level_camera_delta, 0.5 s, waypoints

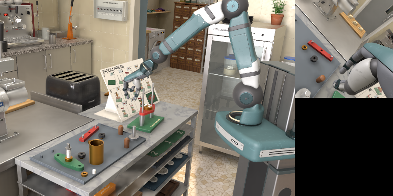R -47 457 1318, 0 100 1, -92 0 38, 9, tips 15 30 124, 15 63 125, 7 44 74. Base. Camera 670, 2 33 94, 100 -6 0

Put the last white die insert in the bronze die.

R435559325499460500501t500500500i500500500m500500500 B500500500
